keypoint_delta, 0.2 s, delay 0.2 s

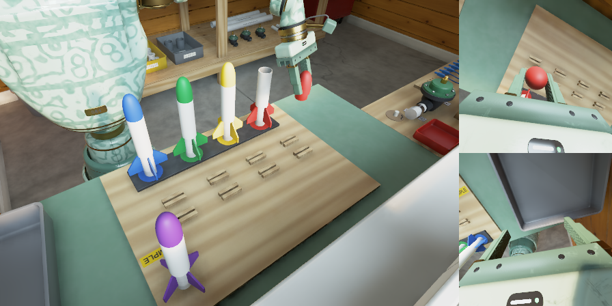R -475 371 253, 0 100 0, -90 0 -43, 110. L 195 395 635, 30 92 -26, -66 1 -75, 38. Base. Camera 620, 1 71 70, 100 -1 0

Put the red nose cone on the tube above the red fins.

R500500500500500500500500500 L443447561522501531471502474 B500500500
